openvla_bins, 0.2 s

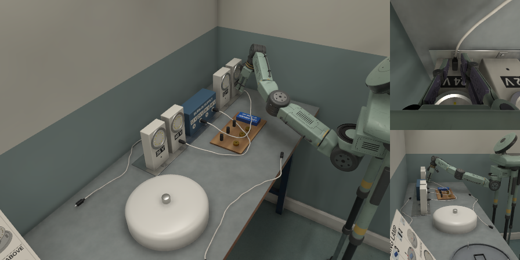R 267 -249 1835, -24 65 72, -55 51 -65, 25. Base. Camera 976, -4 -80 -60

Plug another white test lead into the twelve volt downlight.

136 127 118 128 128 128 53 128 128 128
